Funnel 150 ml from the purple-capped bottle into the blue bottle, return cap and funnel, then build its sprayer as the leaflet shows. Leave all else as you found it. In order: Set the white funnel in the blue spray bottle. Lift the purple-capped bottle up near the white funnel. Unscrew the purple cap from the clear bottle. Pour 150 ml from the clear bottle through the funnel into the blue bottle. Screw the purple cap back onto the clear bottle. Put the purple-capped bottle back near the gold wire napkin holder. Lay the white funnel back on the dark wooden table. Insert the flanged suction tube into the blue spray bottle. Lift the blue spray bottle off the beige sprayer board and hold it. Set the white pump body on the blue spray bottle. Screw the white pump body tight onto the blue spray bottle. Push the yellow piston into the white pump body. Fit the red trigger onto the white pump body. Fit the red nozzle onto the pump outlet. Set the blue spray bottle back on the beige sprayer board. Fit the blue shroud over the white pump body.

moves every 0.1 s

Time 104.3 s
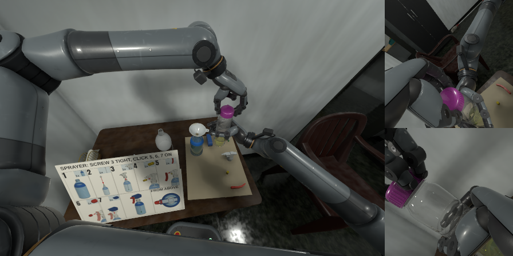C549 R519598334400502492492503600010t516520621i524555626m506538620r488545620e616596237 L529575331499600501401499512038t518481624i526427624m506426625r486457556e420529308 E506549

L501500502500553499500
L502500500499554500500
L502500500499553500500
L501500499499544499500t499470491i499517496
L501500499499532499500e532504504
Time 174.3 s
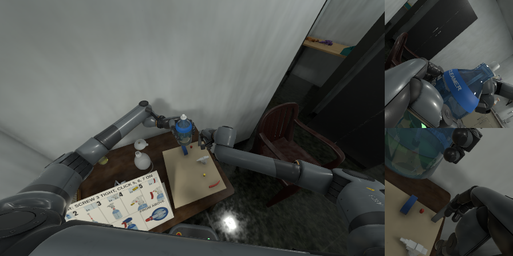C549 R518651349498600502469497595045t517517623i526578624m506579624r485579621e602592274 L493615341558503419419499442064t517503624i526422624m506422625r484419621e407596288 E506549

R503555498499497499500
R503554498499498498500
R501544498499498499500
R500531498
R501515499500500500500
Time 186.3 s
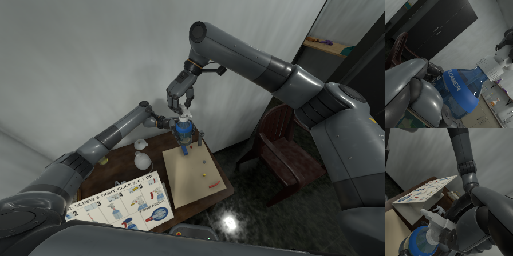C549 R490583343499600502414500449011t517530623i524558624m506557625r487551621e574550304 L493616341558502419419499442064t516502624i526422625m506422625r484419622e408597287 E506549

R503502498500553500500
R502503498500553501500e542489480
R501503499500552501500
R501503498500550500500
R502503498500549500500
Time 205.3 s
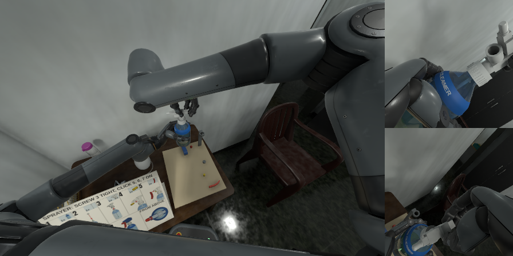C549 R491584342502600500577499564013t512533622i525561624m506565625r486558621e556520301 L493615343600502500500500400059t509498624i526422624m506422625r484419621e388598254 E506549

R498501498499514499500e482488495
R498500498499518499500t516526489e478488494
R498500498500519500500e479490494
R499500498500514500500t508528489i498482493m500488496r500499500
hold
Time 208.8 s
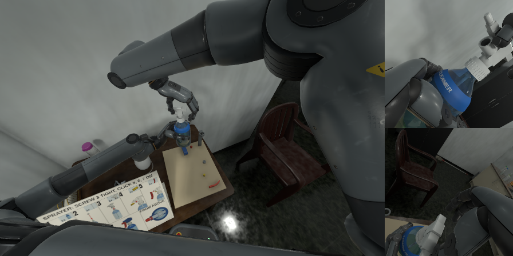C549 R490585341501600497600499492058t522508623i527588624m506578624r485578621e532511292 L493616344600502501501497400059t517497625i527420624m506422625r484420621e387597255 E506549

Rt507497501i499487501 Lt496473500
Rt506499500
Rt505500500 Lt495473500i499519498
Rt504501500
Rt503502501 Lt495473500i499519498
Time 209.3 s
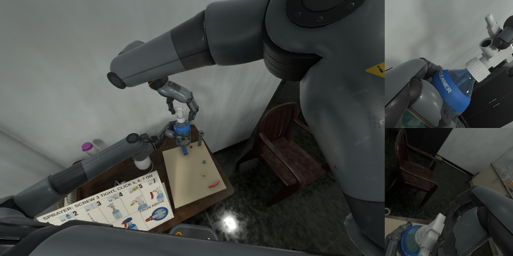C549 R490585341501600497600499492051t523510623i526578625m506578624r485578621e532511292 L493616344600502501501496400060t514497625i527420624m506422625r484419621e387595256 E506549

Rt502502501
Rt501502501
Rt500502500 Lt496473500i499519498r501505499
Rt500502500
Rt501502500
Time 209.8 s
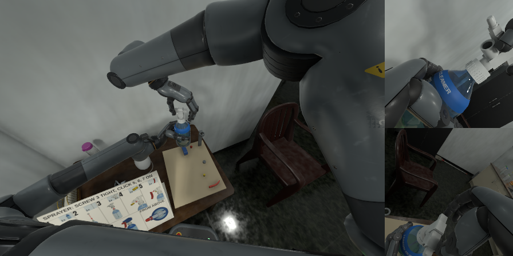C549 R490585341501600497600499492048t518514624i526578625m506578624r485578621e532511292 L493616344600503501501497400060t510497624i527420624m506421625r484418621e386595256 E506549

Rt502502500
Rt502502500
hold
hold
R501499501
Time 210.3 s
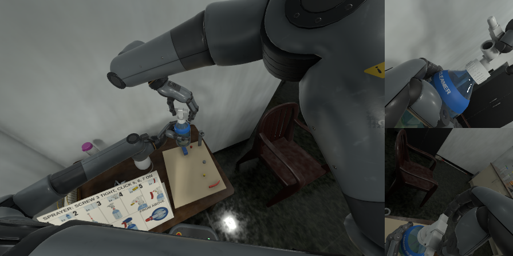C549 R490585341501600497600499492046t516515624i526578625m506578624r485578621e532511292 L493616344600503501501497400060t510497624i527420624m506421625r484418621e386595256 E506549

R501494501
R501488501t504501499
R501483501
R500481501501499500500
R500487501501490500500e502488492
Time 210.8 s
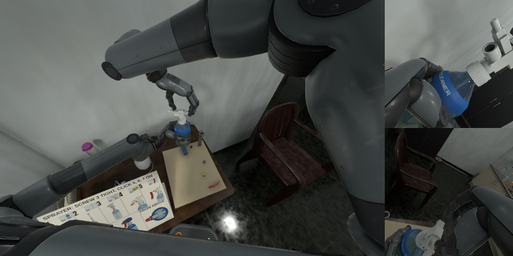C549 R490578342501600498600499494045t519516623i526578625m506578624r485578621e532509291 L493616344600503501501498400060t506498624i527421624m506421625r484417621e386595256 E506549

R500495500500478500500t500500501e503481487
R501499499500464500500t498499501e513475485 Lt503474501i499518498r501506500
R501500499500453500500t497499500
R501500499500448501500t498500500
R501499499499446501500 Lt505474501i499518498m500512496
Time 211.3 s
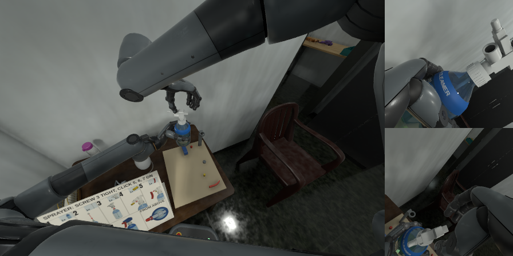C549 R490578342502600499575499566046t517515624i526578625m506578624r485578621e543498286 L493615344600503502502499400060t506497624i527421624m506421625r484416621e387596255 E506549

R501499499500446501500
R501500500500448501500
R500500499500458500500
R500500499500470500500
R499500500500484501500
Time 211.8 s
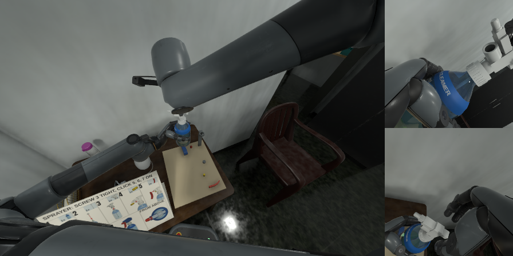C549 R490578342503600501509499600046t517516624i526578625m506578624r485578621e565497284 L493615344600503502502499400060t508497624i527421624m506421624r484417621e386596255 E506549

Lt505474501
hold
R500500499500500500500
hold
R500502501501500501500
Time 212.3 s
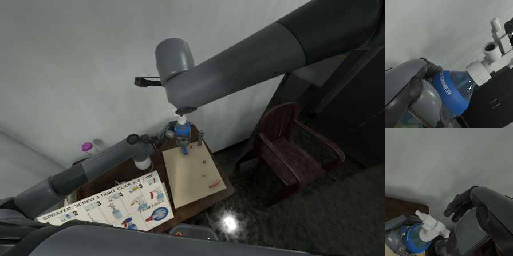C549 R490578342502600501507498600046t517516624i526578625m506578624r485578621e567497284 L493615344600503502502499400060t509497624i527421624m506421624r484418621e387596255 E506549

R498505502502500502500
R497509503502500502500
R496511503503500502500e496502503
R497512502502500502500e496502503
R499512501
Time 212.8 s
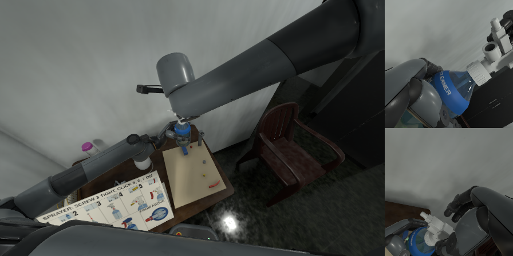C549 R488583343499600505507495600046t517516624i526578625m506578624r485578621e566499286 L493615344600503502502499400060t509497624i527421624m506421624r484418621e387596255 E506549

R500510500
R500507500
hold
hold
hold
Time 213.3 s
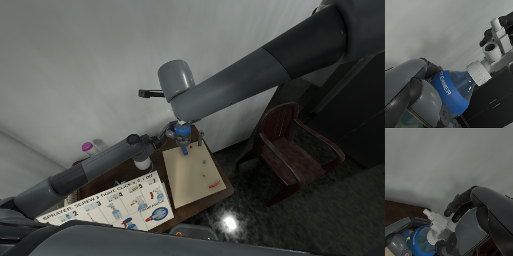C549 R488586343499600505507495600046t517516624i526578625m506578624r485578621e565500287 L493615344600503502502499400060t509497624i527421624m506421624r484418621e387596255 E506549

hold
hold
R501500499
hold
hold
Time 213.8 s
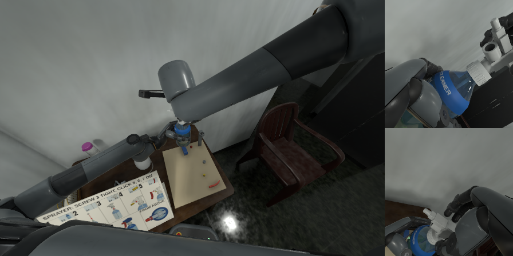C549 R488586343499600505507495600046t517516624i526578625m506578624r485578621e565500287 L493615344600503502502499400060t509497624i527421624m506421624r484418621e387596255 E506549

hold
Rt500505500i500495500m500495500r500495500
hold
Rt500505500i500495500m500495500r500495500
Rt500504500i500495500m500495500r500494500
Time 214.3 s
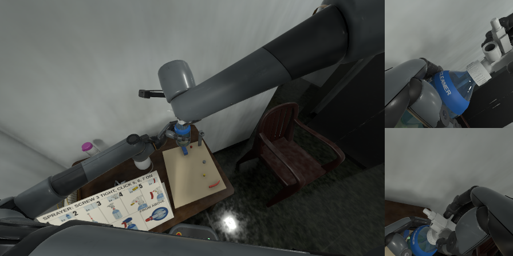C549 R488586343499600505507495600036t517520624i526573625m506573624r485573621e565500287 L493615344600503502502499400060t509497624i527421624m506421624r484418621e387596255 E506549

Rt500504500i500495500m500495500r501494500
Rt500504500i500495500m500495500r501494500
Rt500504500i499495500m500495500r501494500
Rt500505500i499495500m500495500r501494500
Rt500505500i499495500m500495500r501494500
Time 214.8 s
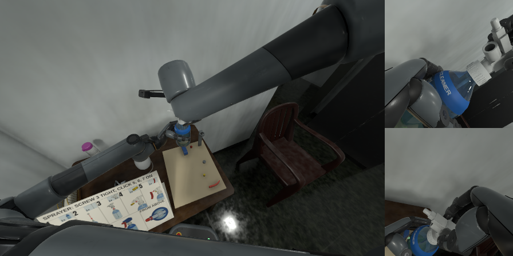C549 R488586343499600505507495600022t517526624i525565625m506565624r486564621e565500287 L493615344600503502502499400060t509497624i527421624m506421624r484418621e387596255 E506549

Rt500505500i499494500m500495500r501494500
Rt500505500i499494500m500495500r501494500
Rt500505500i499494500m500495500r501494500
Rt500505499i500496499m500499500r500497499
Rt501518494i499491496m500497498r500496499
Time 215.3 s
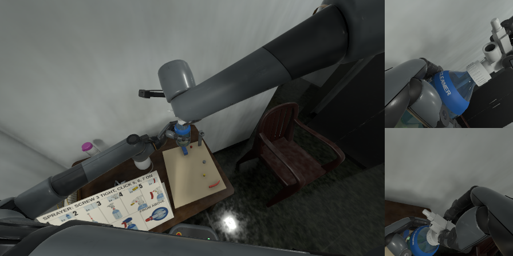C549 R488586343499600505507495600015t517529624i525560625m506561625r487557622e565500287 L493615344600503502502499400060t509497624i526421624m506421624r484418621e387596255 E506549

Rt503529488i499486493m500494496r500496498
Rt504531487i499483493m500492496r500495498
Rt504530487i499482493m500491496r500494498
hold
hold
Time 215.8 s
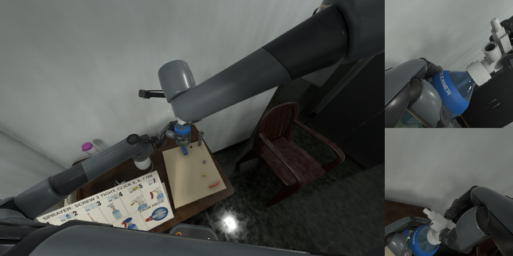C549 R488586343499600505507495600012t517532623i525560625m506561624r486558622e565500287 L493615344600503501501499400060t509497624i527421624m506421624r484418621e387596255 E506549

R500500500500506500500
R500500500500512501500
R500500500500515501500
R500499500500514500500
R500499499500509500500t506531487i499485494r501492497
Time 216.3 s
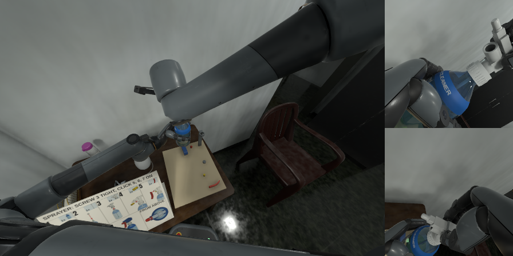C549 R488586344499600505527496596012t514531623i524558624m506561624r486560622e561500288 L494615344600503501501499400060t509497624i526421624m506421624r484418621e387596255 E506549

R500500499
Lt505473501
Rt508531487r501490496
R501499500500501500500
R500499500500506500500
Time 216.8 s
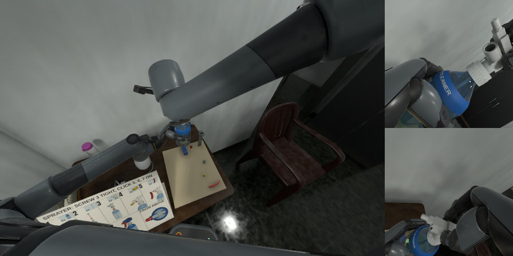C549 R488586344499600505529496596012t514531623i524558624m506561624r486560622e560500288 L493615344600503501501499400060t509497624i526421624m506421624r484418621e387596255 E506549

R500500500500512500500t509531487e486498499
R499500500500515500500
R500499499500514500500
R500499499500509500500
Rt512531487i499487495m500489496
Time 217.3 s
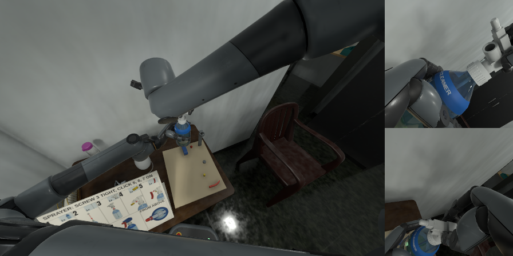C549 R488586344499600505547496588012t513531623i524557624m506562625r486558622e555500288 L494615344600503501501499400060t509498624i526421624m506421624r484418621e387596255 E506549

hold
hold
R500500499500491499500
R500500499500481499500
R501500499500477500500t512531487m500489495r500493497
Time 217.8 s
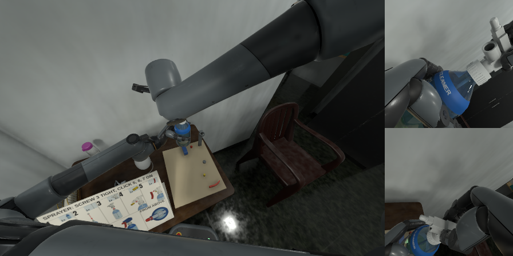C549 R488586343499600505529496596012t516532623i525559625m506562625r487555621e559500288 L494615344600503501501499400060t510498624i527421624m506421624r484418621e387596255 E506549

R502499499500478500500e521499497
R502499499500486500500i499483493r500497499
hold
R498500499
Rt505529488i498481492
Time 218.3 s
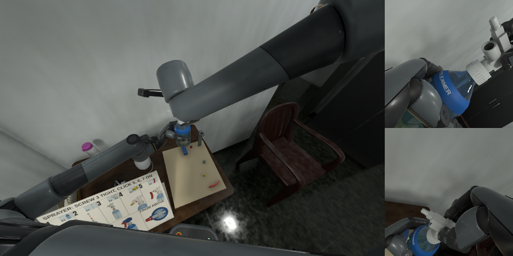C549 R488586343498600505512496599011t520533623i525561625m506561624r487552620e564500287 L493615344600502501501499400060t510498624i527421624m506421624r484418621e387596255 E506549

hold
hold
Lt501487501i499509499m500506498r501503500
Lt499500500i500501500m500501500r500501500
Lt500501500i500499500m500499500r500499500
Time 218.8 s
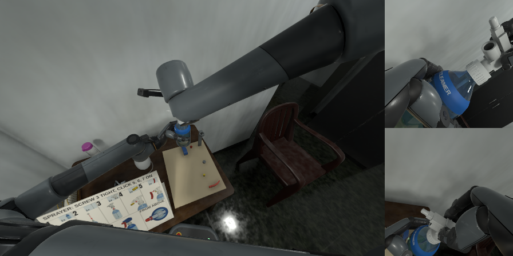C549 R488586343498600505513496599011t519533623i525561625m506561624r487552620e564500287 L493615344600502501501499400063t510500624i527420624m506421625r484418621e387596255 E506549

Lt500501501i500499500m500498500r500498500
R500500500 Lt501500501i500498500m500498500r500497500
Rt504529487 Lt501500501i500498500m500497500r500497500
Lt504504499i501489500m500488499r499490500
Lt507506499i501487500m500483499r499486499
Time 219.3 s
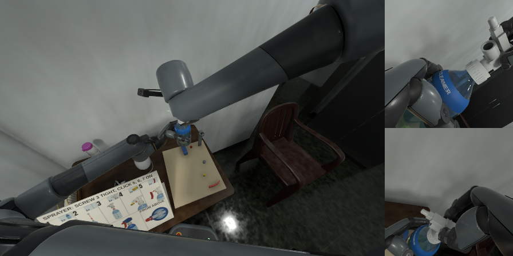C549 R488586343498600505513496599011t519533623i525561625m506561624r487552620e564500287 L493615344600503502502499400079t511507623i527411624m506412624r484410622e387596255 E506549

Lt509508499i501487500m500483499r499486499
Rt503522491i499484494m500491496r500501501 Lt508508498i501493500m500493500r500495499
Rt503520493i499486495m500492497r500502501 L496500499i500499500
L489500499t502501500m500502501
Rt502521493 L479499499t498498501r500501500
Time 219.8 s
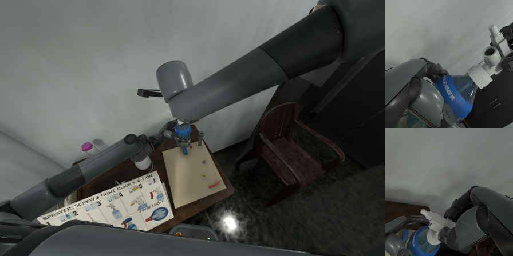C549 R488586343498600504513496599012t519532623i525561625m506561625r487553621e564500287 L490615343600503502502499400096t520515621i528402624m506402625r483402621e386596253 E506549

L470499499t497496501m500501500
L464499499t498495502
L463499499t499495502e498501477
L468499500t500495501
L476499500t500495501
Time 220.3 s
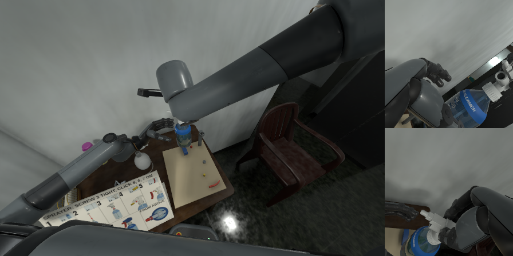C549 R488586343498600505513496599012t518532624i525561625m506561625r487553621e564500288 L472615343600503502502499400088t517508623i528403624m506402624r483402621e385596242 E506549

L485499500t500496500
hold
L499499500
hold
hold
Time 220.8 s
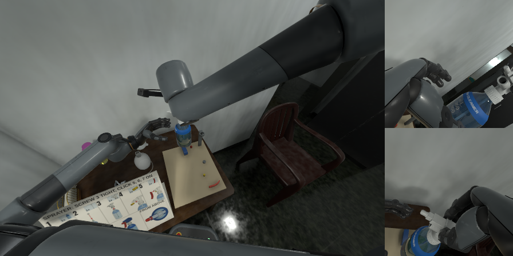C549 R488586343498600505513496599012t518532624i525561625m506561625r487553621e564500287 L470615343600503502502499400085t517504623i528403624m506402624r483402621e385597239 E506549

hold
hold
hold
hold
hold
